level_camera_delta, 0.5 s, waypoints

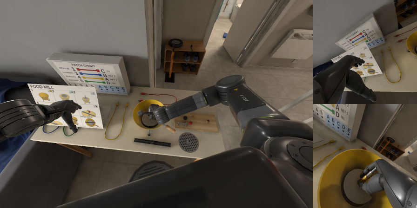R -38 656 374, -23 97 -1, -6 -1 100, 12, tips 15 31 125, 24 56 126, 6 60 126, -10 41 61, -22 40 55. L -350 439 238, 0 100 0, 27 0 -96, 96, tips 15 12 123, 21 -106 124, 4 -106 125, -13 -107 122, -28 -104 102. Base. Head -16 54. Camera 1467, 0 81 58, 100 0 0

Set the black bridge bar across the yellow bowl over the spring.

R500430500500501500532t500483499i499522499m500517499r500500502l501499503 L500500500500500500500 B500500500
